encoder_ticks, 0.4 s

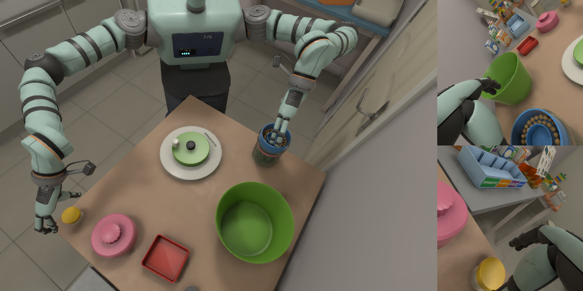R joints 87 72 -61 72 88 -86 79, 689 -422 68, 0 0 -100, 86 -51 0, 81, tips 13 -11 103, 17 86 105, 3 90 105. L joints 104 73 -59 102 116 -87 52, 573 165 188, 0 0 -100, -86 51 0, 81, tips 13 31 89, 18 -110 90, 3 -110 91. Torso joints 144. Base. Camera 900 -104 687, -49 16 -86, 18 98 8
3043,2869,1355,2869,3048,1070,2944,81,13,-11,103,17,86,105,3,90,105,3229,2874,1380,3213,3367,1061,2641,81,13,31,89,18,-110,90,3,-110,91,144,0,0,2048

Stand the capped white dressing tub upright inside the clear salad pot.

3014,2862,1351,2873,3020,1105,2949,63,13,2,105,17,75,106,3,77,105,3228,2874,1380,3213,3366,1062,2640,81,13,31,89,18,-110,90,3,-111,91,144,0,0,2048
